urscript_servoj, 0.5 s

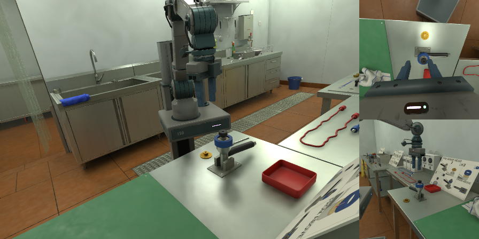R joints 7 13 1 98 0 70 145, 517 -46 1022, -1 0 -100, -49 87 0, 45. Torso joints 419. Base. Camera 1093 -266 1205, -91 20 -36, 26 96 -11
servoj([0.1174, 0.2188, 0.0216, 1.7060, -0.0071, 1.2238, 2.5392])
rq_move(150)
set_torso([0.419])
set_base([0.000, 0.000, 0.0000])

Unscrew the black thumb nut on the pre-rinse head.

servoj([-0.1137, 0.2921, -0.1902, 1.6442, 0.0501, 1.2142, 3.0134])
